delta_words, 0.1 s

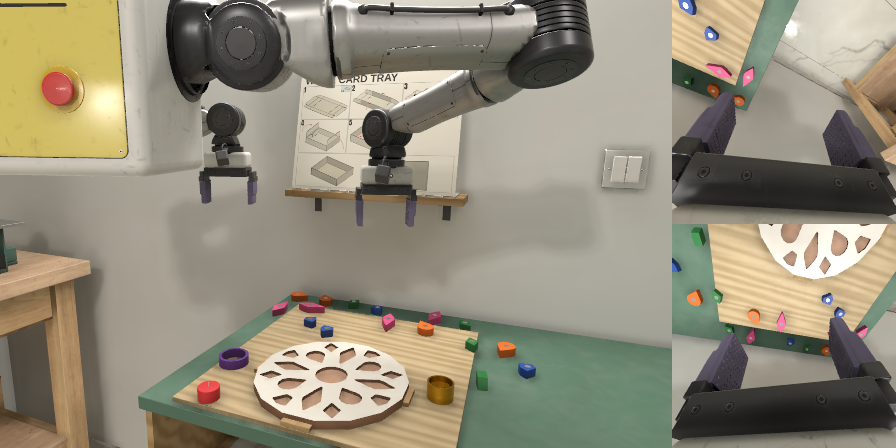R 97 144 861, 0 100 0, -100 0 -2, 87. L -243 124 1010, 0 100 0, -100 0 6, 94. Base. Camera 1290, 0 18 98, 100 -1 0

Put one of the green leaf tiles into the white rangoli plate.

R right 41 down 27 away 8 ccw 5 close 40 L right 0
